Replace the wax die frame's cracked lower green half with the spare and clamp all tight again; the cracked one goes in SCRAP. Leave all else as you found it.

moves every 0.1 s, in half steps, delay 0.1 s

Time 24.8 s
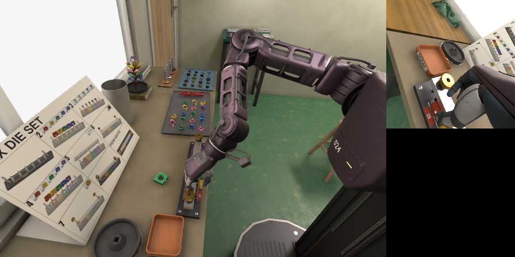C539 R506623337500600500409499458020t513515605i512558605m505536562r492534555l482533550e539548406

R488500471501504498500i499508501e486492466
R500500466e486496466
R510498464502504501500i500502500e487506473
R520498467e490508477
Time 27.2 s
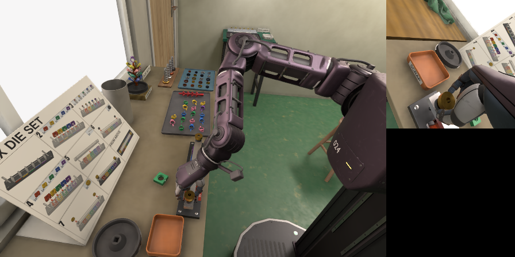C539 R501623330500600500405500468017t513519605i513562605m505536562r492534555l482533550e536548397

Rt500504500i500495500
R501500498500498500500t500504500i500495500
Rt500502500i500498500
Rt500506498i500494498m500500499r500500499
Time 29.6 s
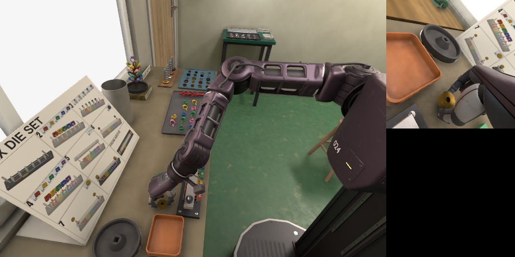C539 R482638332500600500404500473016t513519605i513560605m505537553r492534547l482535543e533562391

Rt500493500i500507500m500499506r500499506l500498504
R503500499t500501500i500501500m500500507r500500507l500498506
R503492499t500508499i500494499m500500504r500500504
R504478497t501513498i501488498m500501500r500501500l500501501
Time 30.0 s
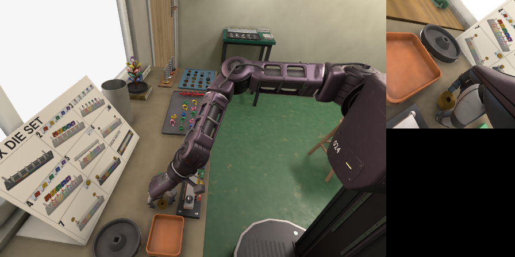C539 R482638332500600500404500473020t513517604i513564605m505536561r492534555l482532549e533562391

R511452497t501512498i501488498m500500497r500500497l501501498
R522430496t500507499i500494500
R547420493t500505499i500496500m500500497r500500498l501500498e508440523
R571430490t500503500i500497500r500500498l500500498e511440522
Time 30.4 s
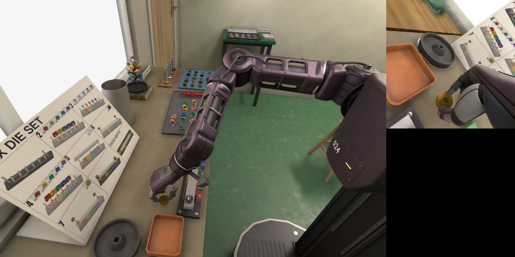C539 R486627331500600500404500473012t513522604i513559605m505537558r492534552l483533547e534554394

R580452490t500502500m500500497r500500498e510458519
R574474492t500501500i500498500m500500499r500501498l500501499
R556504493t500501500i500499500r500501500
R535530494i500500499m500500502l500500501
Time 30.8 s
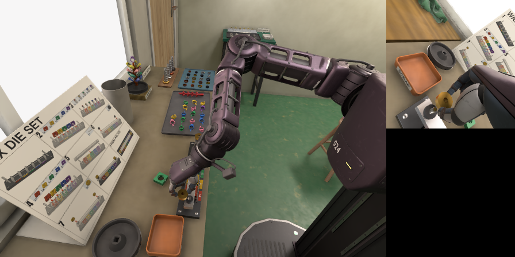C539 R498620330499600500404499473014t513522604i513559605m505537556r492535550l482534545e536549397

R518540496t500502500i500497500r500500502
R508532497t500495500i500499500m500500505l500499502
R503516499i500501500m500500505
R501506498i500502500r499500502
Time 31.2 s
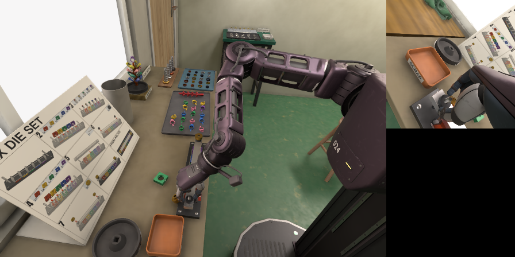C539 R502627330500600500404500473016t513519604i513560605m505536561r492535552l482533547e535554397

R501500498502498501500l500500501
R501500498r500500502l500500501
Rr500500502l500500501
Rl500500501
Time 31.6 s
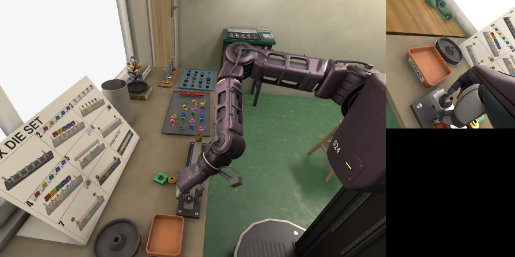C539 R501627330500600500404500472018t513518604i513561605m505537562r492534554l482533548e535554397

Rl500500501
Rr500499501
Rl501500501
hold
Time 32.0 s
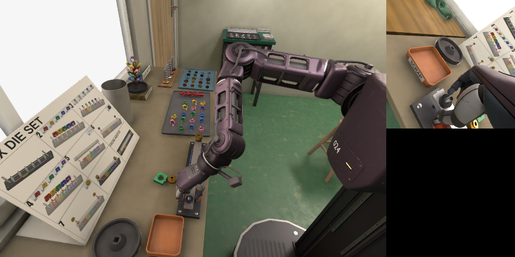C539 R501627330500600500404500472018t513518604i513561605m505537562r492534556l482533550e535554397

R501494498
R501484498t500498500i500501500
R497476505500508500500t500497500i500502500
R489472517500522500500i500502500
R478482534500534500500t500499500
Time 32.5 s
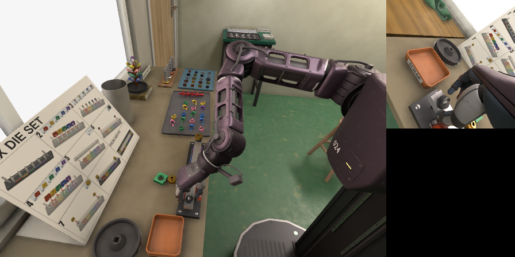C539 R501624331500600500403500475021t513516604i513562605m505537562r492534556l482533550e536552398

R466498548500540500500
R458510557500540500500
R457514561500540500500e503510511
R463518553500538500500e502510505
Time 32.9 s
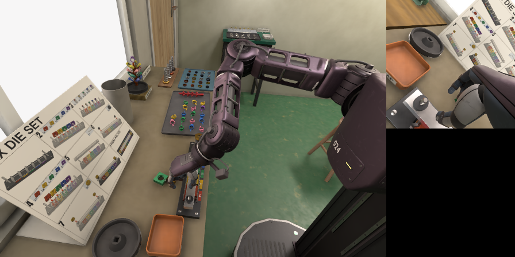C539 R495623339500600500400500498022t513515604i513563605m505537562r492534556l482533550e536553400

R473524538502534501500e497518496
R485522519502524501500e497516494
R494510506
R500502500
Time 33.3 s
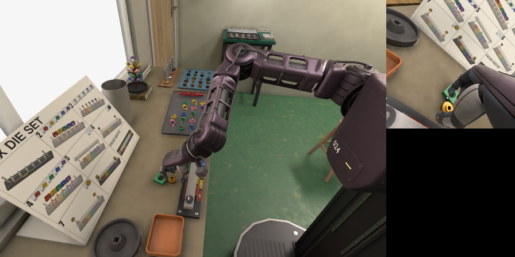C539 R489628347500600500402500521022t513515604i513563605m505537562r492534556l482533550e536556400

hold
hold
R501500498505488503500t500499500i500501500
R502502501512476507500
R503504504519460510500
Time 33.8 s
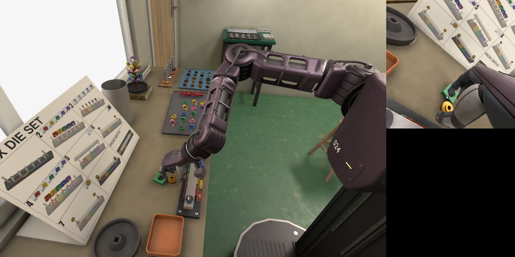C539 R489628347499600501402499520022t513515604i513564605m505537562r492534556l482533550e536556400

R502504505525452513500
R502506505529446513500e503486506
R502506505529446513500
R502508505528444515500
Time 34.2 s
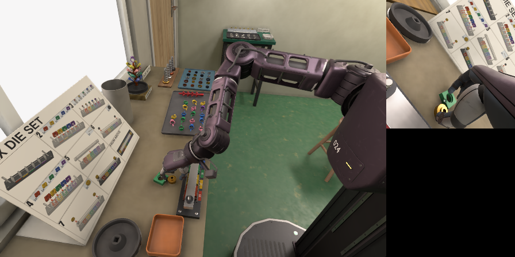C539 R488629349487598517402490484023t512514604i513564605m505537562r492534556l482533550e537554401

R503506508528444515500e511506526
R504508509527444514500e515520535
R503508508527444512500e517524536
R503508508529444513500e515520531
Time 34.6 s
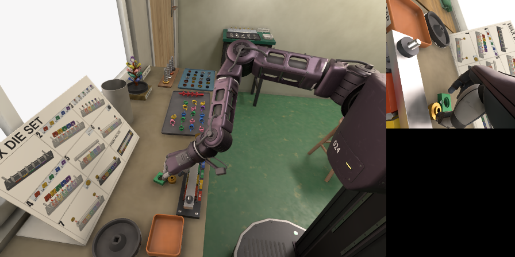C539 R488630351472592526414488451023t512514604i513564605m505537562r492534556l482533550e538555405

R503508508528446515500e515512528
R503506508528446515500e517508532
R503508508527448514500
R503506508521458511500e513506523
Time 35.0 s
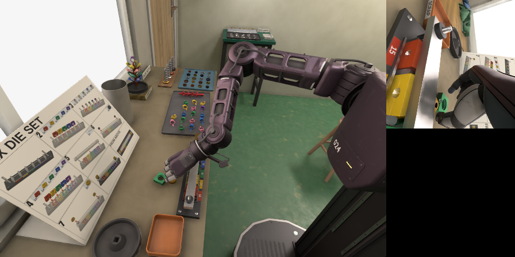C539 R488632353453583529439493421023t512514604i513564605m505537562r492534556l482533550e541558411

R502502505516468508500
R501502503509482505500
hold
hold
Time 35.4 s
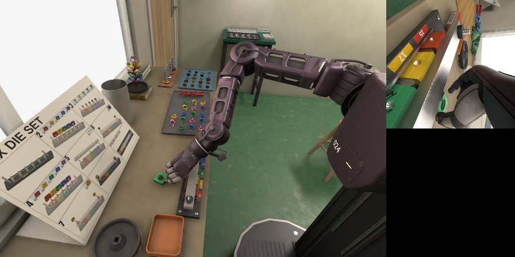C539 R487632355441576526460500408023t512514604i513564605m505537562r492534556l482533550e543558414

hold
R503502499
R503506499
R501510498
R501512498
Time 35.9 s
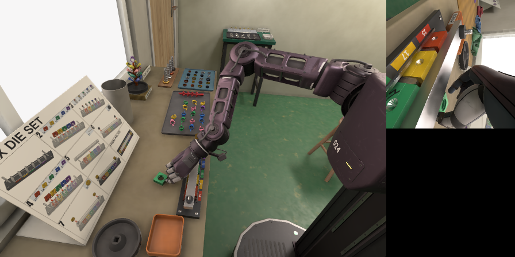C539 R488633355441577526460500409023t512514604i513564605m505537562r492534556l482533550e543559414

R501512498
R501512498
R501512498
R502512496
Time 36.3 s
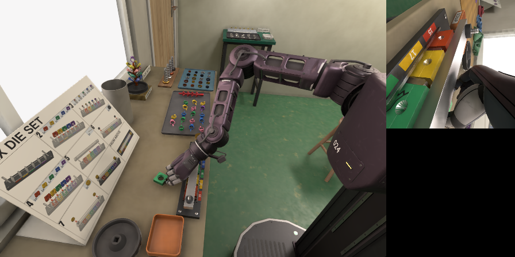C539 R487636355441577526460500409023t512514604i513564605m505537562r492534556l482533550e543561414

R501510498
R501510498
R503510499
R501498498
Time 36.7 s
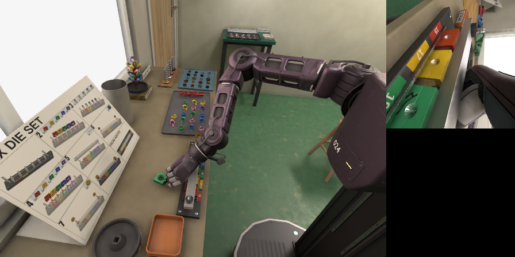C539 R487638355441577526460500409023t512514604i513564605m505537562r492534556l482533550e543563414

hold
R501498498
hold
Rt501501501
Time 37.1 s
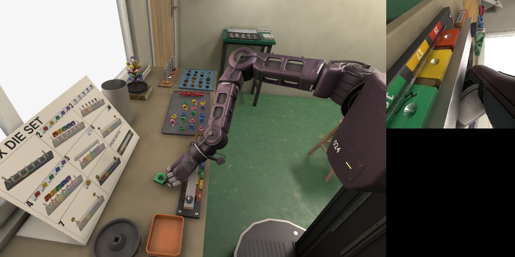C539 R487638355442577526460500409023t512514604i513564605m505537562r492534556l482533550e543563414

hold
R503500499500500500500
R501500498498500495500
R501500498494500486500
R499500497492500485500t501500499
